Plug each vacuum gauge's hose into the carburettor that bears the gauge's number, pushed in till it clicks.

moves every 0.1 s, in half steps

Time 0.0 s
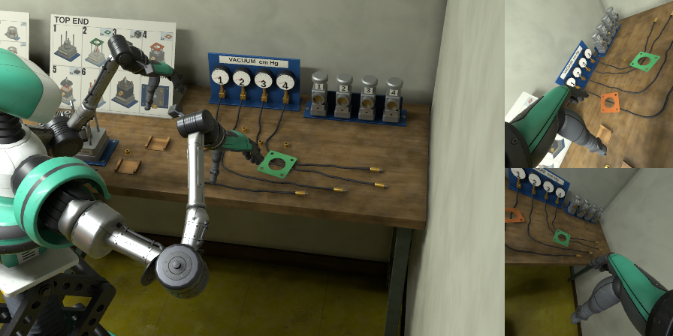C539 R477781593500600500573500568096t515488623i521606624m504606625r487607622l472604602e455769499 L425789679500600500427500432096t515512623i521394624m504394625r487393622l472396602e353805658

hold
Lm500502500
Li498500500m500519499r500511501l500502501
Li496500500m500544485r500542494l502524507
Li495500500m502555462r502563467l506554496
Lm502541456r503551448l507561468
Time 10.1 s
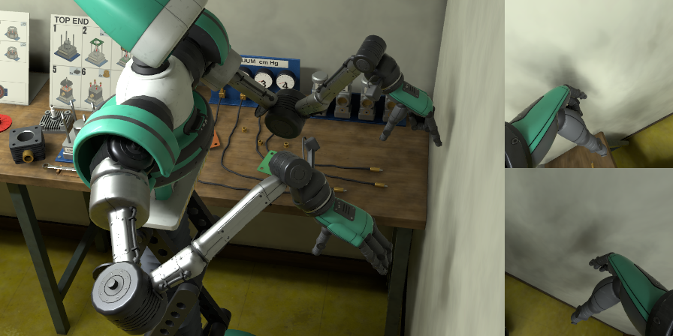C539 R535736478500600500598500479096t515488623i521606624m504606625r487607622l472604602e443723444 L576745570500600500402500521072t515512623i516394624m506456574r490459566l479461560e510758615

B505499493
B505499493
B504499493
B504499495
B503499496
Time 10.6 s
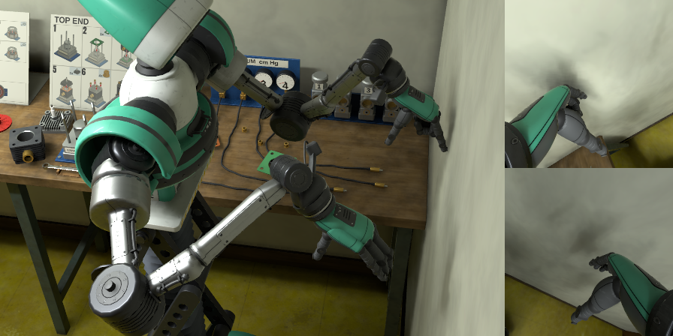C539 R535736475500600500597500477096t515488623i521606624m504606625r487607622l472604602e442723443 L578745566500600500403500523072t515512623i516394624m506456574r490459566l479461560e513758612

hold
B501500498
hold
hold
hold
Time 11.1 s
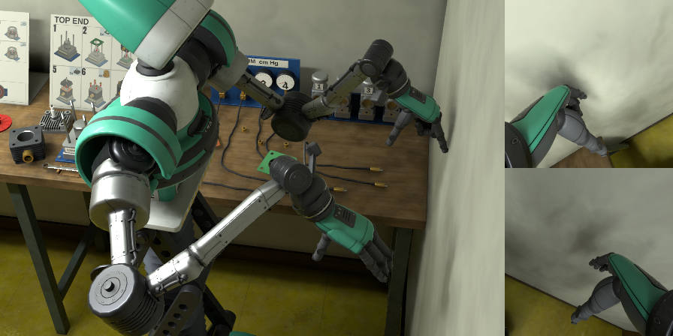C539 R534736474500600500597500476096t515488623i521606624m504606625r487607622l472604602e442723443 L578745565500600500403500524072t515512623i516395624m506456574r490459566l479461560e514758612

hold
hold
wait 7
Li499499499
hold
Li500499500
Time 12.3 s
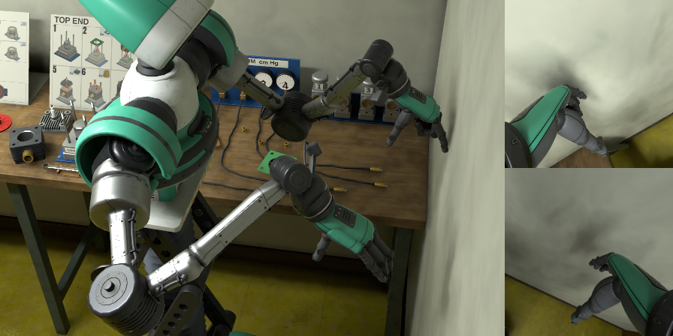C539 R534736474500600500597500476096t515488623i521606624m504606625r487607622l472604602e442723443 L578745565500600500403500524072t515512623i515395623m506456574r490459566l479461560e514758612

hold
hold
hold
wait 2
L495514520498490498500t500496501i500509502e496510532
L491532544496478498500t500490502i500514502e490520565
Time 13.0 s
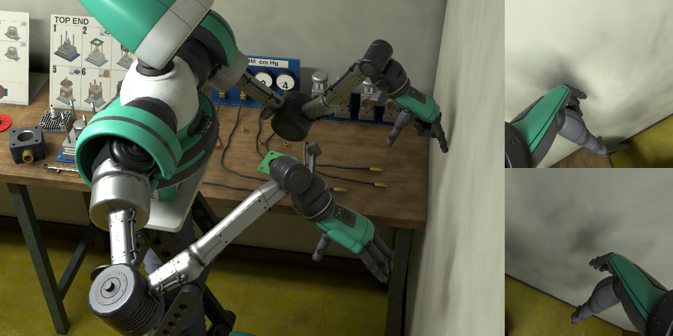C539 R534736474500600500597500476096t515488623i521606624m504606625r487607622l472604602e442723443 L578745566501600500402501521070t515511623i515397624m506456574r490459566l479461560e514758614

L486550567494468498500t500489501i500515498e475534581
L483558579492464495500t500488500i500511493e457544569
L481562583492460495500t500490495i500510486
L481562583492460495500t500490489i501511485
L481562581494460496500t500488483i501510489e431546538
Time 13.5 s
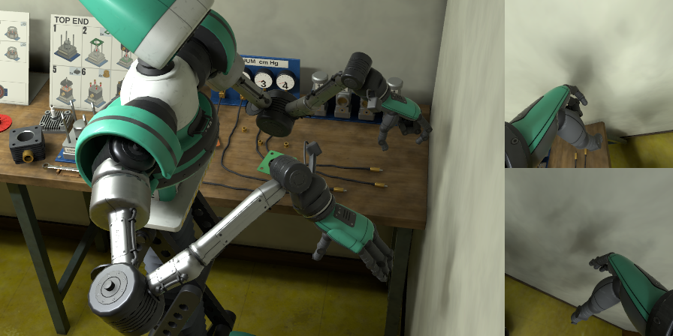C539 R534736474500600500597500476096t515488623i521606624m504606625r487607622l472604602e442723443 L574760585505600493401505489039t516493620i516420612m506456574r490459566l479461560e502770631

L483562583494460496500t500490486i501510495e428542531
L483562583494458496500t501488492i501510499
L481564583492458495500t501489497i500505500
L481564583492460495500t502489499i501505500
L481564583494460496500t500499499i500503499r500500499
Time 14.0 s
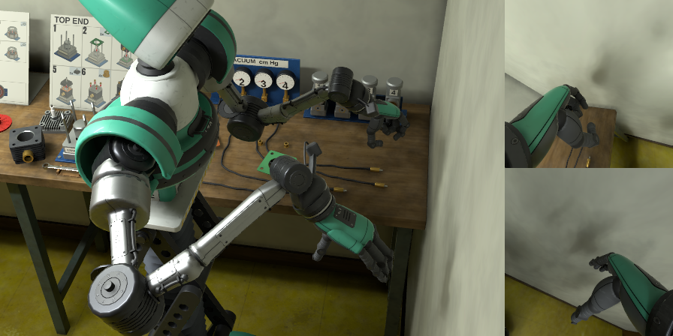C539 R535736474500600500597500476096t515488623i521606624m504606625r487607622l472604602e442723443 L570777606512599489412506454016t517475606i517432608m506456574r490459566l479461560e483779639

L483562581494458496500t500492497i502513494m500500498r500500497l500499498
L483562581494458496500t500503500i500502500m500500501r500501500l501500500
L481562581494460496500t501499501m500500501r500500501
L481564581492460495500t501500501i500499502m500500501r500500501l500500501
L481564581492460495500t501487496i502511495m500500497r500499498l500499498e448504505
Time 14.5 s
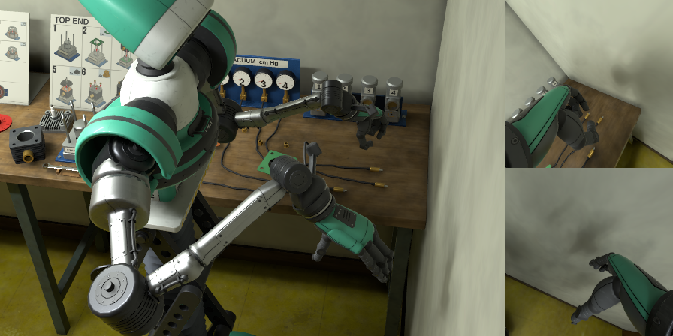C539 R534736474500600500597500476096t515488623i521606624m504606625r487607622l472604602e442723443 L565793628520597489434505425011t518473606i518437607m506457574r490460566l479461560e466782642

L481564583492458495500t500499500i500499500m501500500r499500500l500499500e454502503
L481562583494458496500t500501501i499495502m500500501r500500501l500500501
L483564579494460496500l500501501
L485568573494462496500e476502492
L490574563494466496500e484500503
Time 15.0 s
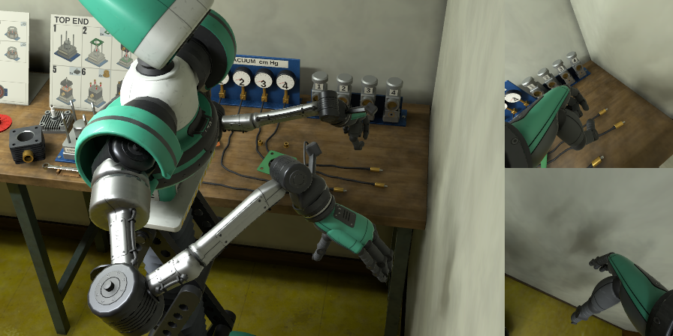C539 R534736474500600500597500476096t515488623i521606624m504606625r487607622l472604602e442723443 L561810648527596491466501406010t518471606i518435608m506457574r490460566l479461560e456783641

L497576544496476496500e494500504
L504572526498488498500
L507554508500496500500
L508536501500498500500
L504518498
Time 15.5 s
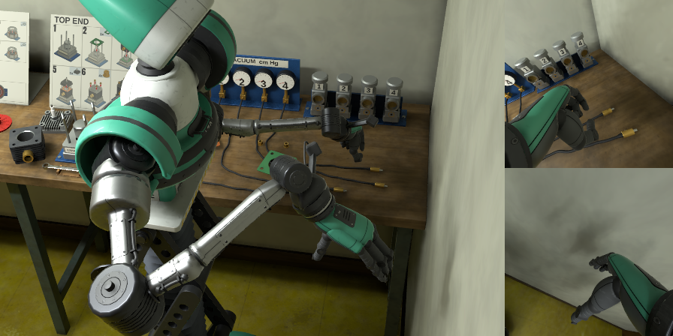C539 R535736474500600500597500476096t515488623i521606624m504606625r487607622l472604602e442723443 L562826655530595493477500403010t518471606i518435608m506457574r490460566l479461559e456783641

hold
hold
hold
hold
L508516507500498500500
L515534513
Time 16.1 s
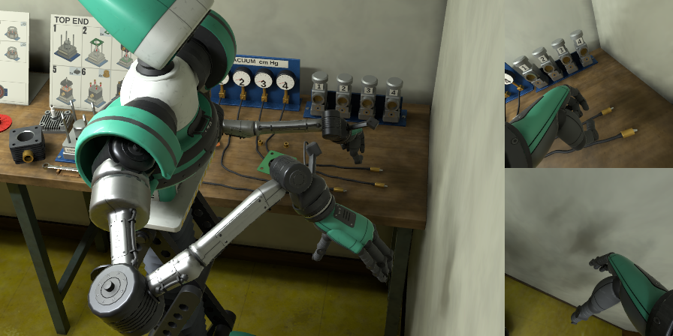C539 R534736474500600500597500476096t515488623i521606624m504606625r487607622l472604602e442723443 L562828655530595493477500403010t518471606i518435608m506457574r490460566l479461559e457783640

L519546517502496500500
L519546517502496500500
L515538513
L511524511500498500500
L506512506
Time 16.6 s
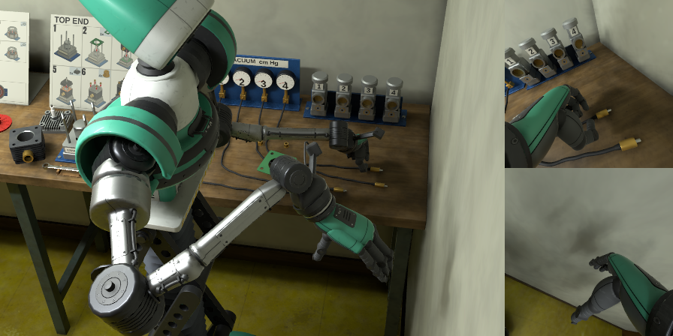C539 R535736474500600500597500476096t515488623i521606624m504606625r487607622l472604602e442723443 L567838659530595494480500402010t518471606i518435608m506457574r490460566l479461559e462783639

hold
hold
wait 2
L500500498
L504504498
L506508498
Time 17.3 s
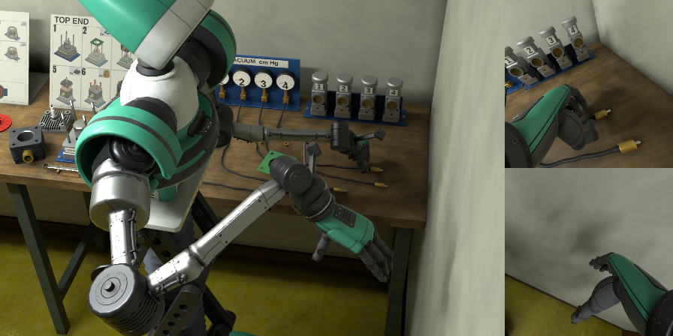C539 R534736474500600500597500476096t515488623i521606624m504606625r487607622l472604602e442723443 L568839659530595494480500402010t518471606i518435608m506457574r490460566l479461559e463783639

L508508499
L508508497
L506510498
L502512500
L500512500
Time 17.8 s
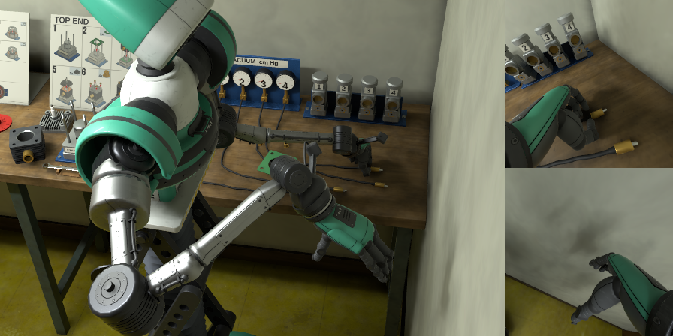C539 R535736474500600500597500476096t515488623i521606624m504606625r487607622l472604602e442723443 L569842659530595494480500402010t518471606i518435608m506457574r490460566l479461559e465783638

L500508500
L498508500
L498510500
L500510500
L500500500t500498500i500502500
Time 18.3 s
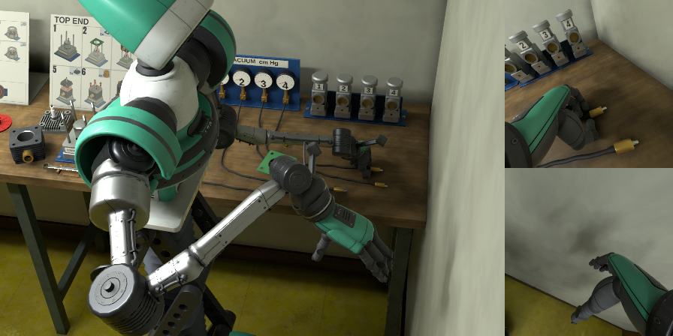C539 R534736474500600500597500476096t515488623i521606624m504606625r487607622l472604602e442723443 L569844658530595494480500402010t518470606i518435608m506457574r490460566l479461559e465783638

Lt500495501i501505500
hold
Li501505500
Li500505500
Li500505500
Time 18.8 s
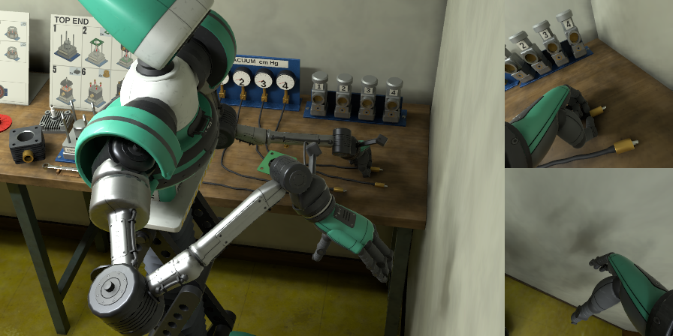C539 R534736474500600500597500476096t515488623i521606624m504606625r487607622l472604602e442723443 L569844658530595494480500402001t518465607i519442608m506457574r490460566l479461559e465783638

Lt499498500i500505500
Lt499501500i500501500
Lt501491495i502509494m500500498r500500498l500500499
Lt502482488i504517487m500500497r500500497l501500497
Lt503476483i505522482m500500497
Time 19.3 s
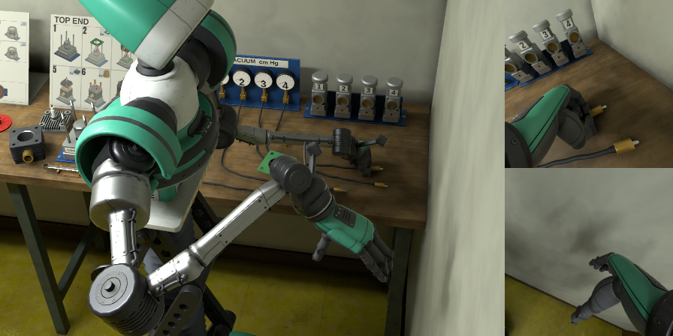C539 R535736474500600500597500476096t515488623i521606624m504606625r487607622l472604602e442723443 L569844659530595494480500402000t518463605i519446606m506457572r490460564l479461558e465783638

Lt503478485i505521485m500500497r500500497l501499497
Lt502482489i503517489m500500497r500500497l501499497
Lt502486493i503513493m500500497
Lt501489495i502511495m500500497r500500497l500500498
Li502512494m500500497l500500498
